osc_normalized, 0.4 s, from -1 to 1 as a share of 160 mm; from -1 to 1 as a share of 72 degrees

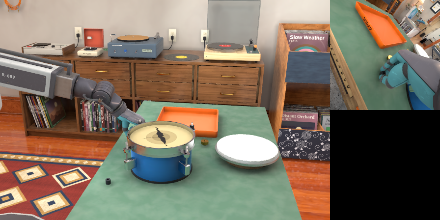R 643 -131 16, 0 0 -100, 100 9 0, 7, tips 15 37 122, 23 60 122, 6 58 123, -8 29 64, -17 31 56. Base. Camera 443 -1351 592, 24 91 -35, 97 -25 0

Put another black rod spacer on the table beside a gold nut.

[0.000, 0.000, 0.000, 0.000, 0.000, 0.000, 0.81, 0.005, -0.070, 0.022, 0.004, 0.027, 0.005, 0.002, 0.049, 0.021, 0.001, -0.001, 0.012, 0.000, 0.000, 0.000, 0.000, 0.000, 0.000]
